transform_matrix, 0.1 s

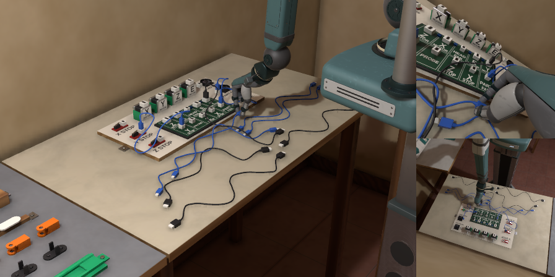R 556 34 36, 2 10 -99, 99 -11 1, 1, tips 14 34 125, 16 56 126, 7 44 65. Base. Camera -654 1175 867, 67 -56 -49, -64 -76 -1
matrix: 0.106 0.994 0.021 0.556 0.989 -0.108 0.102 0.034 0.104 0.010 -0.995 0.036; gripper: 0.001; thumb: 0.014 0.034 0.125; index: 0.016 0.056 0.126; middle: 0.007 0.044 0.065
base: 0.000 0.000 0.000

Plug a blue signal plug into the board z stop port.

matrix: 0.107 0.994 0.020 0.556 0.989 -0.109 0.101 0.035 0.103 0.009 -0.995 0.036; gripper: 0.000; thumb: 0.016 0.049 0.120; index: 0.018 0.043 0.121; middle: 0.007 0.044 0.064
